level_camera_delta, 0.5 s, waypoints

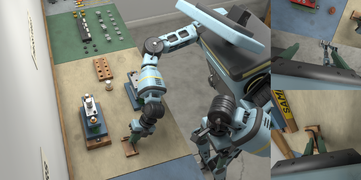R -56 1152 783, -48 86 -14, 83 50 25, 16. L 223 856 536, 0 100 0, -30 0 96, 110. Base. Camera 2060, -3 72 70, 100 4 0

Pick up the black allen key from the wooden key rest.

R498504499500500500484 L500500500 B500500500
